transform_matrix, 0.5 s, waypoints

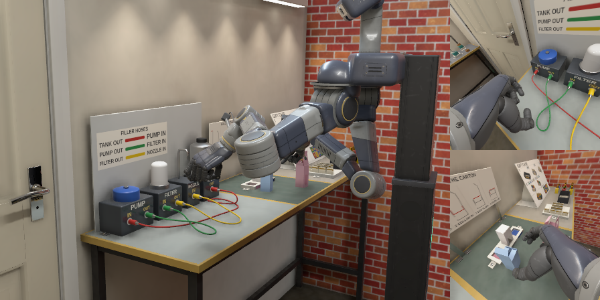R 415 -343 126, 64 2 -77, 3 -100 0, 67, tips 15 6 124, 23 88 126, 6 88 125, -10 40 66, -21 39 60. L 459 236 168, 26 -23 -94, -66 -75 1, 18, tips 17 -24 107, 17 -70 108, 7 -43 74, -10 -41 66, -21 -39 59. Base. Camera -215 1529 534, 41 -89 -18, -91 -42 1
right matrix: 0.766 0.031 0.642 0.415 0.023 -1.000 0.021 -0.343 0.643 -0.002 -0.766 0.126; gripper: 0.067; thumb: 0.015 0.006 0.124; index: 0.023 0.088 0.126; middle: 0.006 0.088 0.125; ring: -0.010 0.040 0.066; little: -0.021 0.039 0.060
left matrix: 0.704 -0.662 0.256 0.459 -0.620 -0.749 -0.233 0.236 0.346 0.006 -0.938 0.168; gripper: 0.018; thumb: 0.017 -0.024 0.107; index: 0.017 -0.070 0.108; middle: 0.007 -0.043 0.074; ring: -0.010 -0.041 0.066; little: -0.021 -0.039 0.059
base: 0.000 0.000 0.000

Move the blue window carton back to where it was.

right matrix: 0.766 0.029 0.642 0.415 0.021 -1.000 0.020 -0.344 0.642 -0.002 -0.767 0.125; little: -0.021 0.040 0.060
left matrix: 0.700 -0.666 0.260 0.454 -0.625 -0.746 -0.228 0.246 0.346 -0.003 -0.938 0.171; middle: 0.007 -0.043 0.075
